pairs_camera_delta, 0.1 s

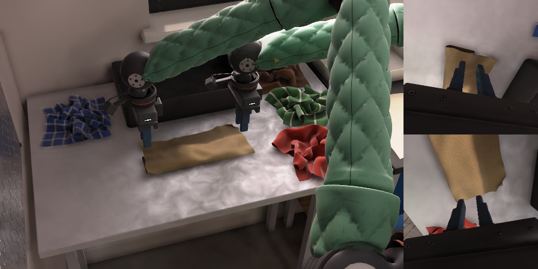R 106 -30 1355, 0 75 66, -29 -63 72, 22. L -142 11 1306, 0 75 66, -29 -63 72, 22. Camera 943, 0 -75 -66

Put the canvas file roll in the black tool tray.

R: position x=+0 y=+1 z=+2 rotation rx=-0.1 ry=+0.1 rz=+0.1 | L: position x=+0 y=+2 z=+1 rotation rx=+0.0 ry=-0.1 rz=-0.1
